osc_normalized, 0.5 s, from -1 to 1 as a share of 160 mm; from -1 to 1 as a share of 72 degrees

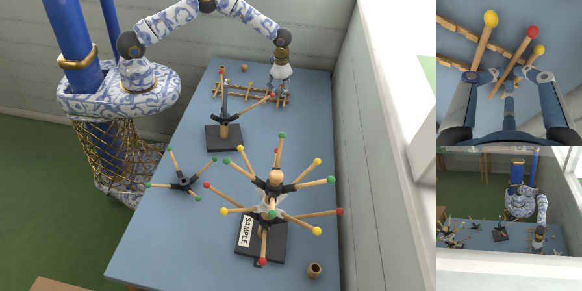R 674 61 34, 12 -2 -99, 98 -17 12, 21, tips 0 -19 146, 16 9 146, -16 9 146. Base. Camera 469 -1070 819, -4 70 -71, 100 7 1

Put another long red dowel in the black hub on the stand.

[0.011, 0.000, -0.059, 0.000, 0.000, 0.000, 0.71, 0.000, 0.000, 0.000, 0.000, 0.000, 0.000, 0.000, 0.000, 0.000, 0.000, 0.000, 0.000]
